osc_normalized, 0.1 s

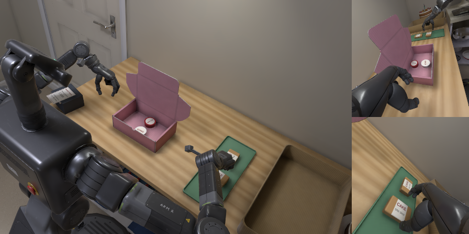R 464 -410 931, 13 -11 -98, 99 -6 14, 73, tips 14 3 125, 24 91 126, 7 91 126, -10 40 66, -21 39 59. L 441 210 1012, -21 -15 -97, -59 80 0, 44, tips 15 -18 125, 24 -76 125, 6 -77 125, -10 -40 66, -22 -39 59. Base. Camera -251 -589 1893, 62 36 -70, 58 -81 9

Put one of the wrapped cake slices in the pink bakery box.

[0.001, 0.005, -0.011, 0.000, 0.000, 0.000, -0.52, 0.000, 0.000, 0.000, 0.000, 0.000, 0.000, 0.000, 0.000, 0.000, 0.000, 0.000, 0.000, 0.000, 0.000, 0.000, 0.000, 0.000, 0.000, 0.000, 0.000, 0.000, 0.08, 0.000, 0.000, 0.000, 0.000, 0.000, 0.000, 0.000, 0.000, 0.000, 0.000, 0.000, 0.000, 0.000, 0.000, 0.000, 0.000, 0.000, 0.000]
